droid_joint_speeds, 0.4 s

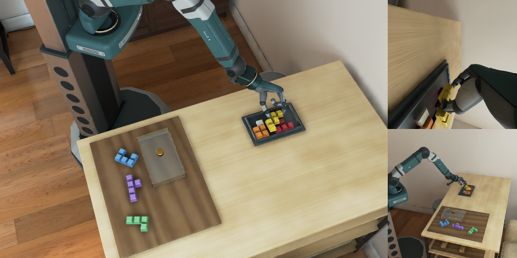R joints 4 54 93 -24 -59, 752 -69 51, 45 -55 -71, 78 63 0, 23, tips 15 20 124, 15 73 126, 7 43 69. Torso joints 618. Base. Camera 788 -967 1372, -19 48 -86, 94 34 -2

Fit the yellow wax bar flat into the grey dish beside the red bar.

[0.00, 0.05, 0.00, -0.08, -0.04, 0.91, 0.000, 0.000, 0.000, 0.000, 0.000, 0.000, 0.000, 0.000, 0.000, 0.000, 0.000, 0.000, 0.000]
